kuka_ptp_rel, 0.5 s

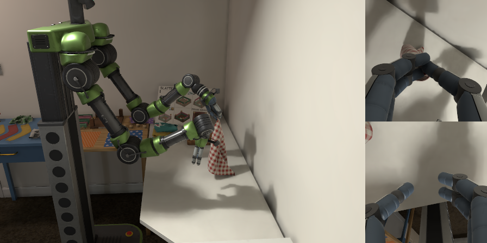R joints 5 22 96 48 -110 123, 560 -175 200, -15 10 -98, -26 -96 -6, 33, tips 0 -26 146, 12 25 147, -12 25 147. L joints -17 27 105 22 -76 131, 689 18 337, 50 0 -87, 41 -88 24, 0, tips 0 3 142, 12 -4 145, -12 -7 145. Torso joints 666. Base. Camera 427 -1431 914, 5 92 -38, 100 -5 0

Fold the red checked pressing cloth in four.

R: PTP_REL {A1 0.00, A2 0.02, A3 -0.05, A4 -0.01, A5 0.01, A6 -0.01}
R: GRIP(33.2)
L: PTP_REL {A1 -1.69, A2 -2.23, A3 12.47, A4 -4.36, A5 -1.73, A6 4.37}
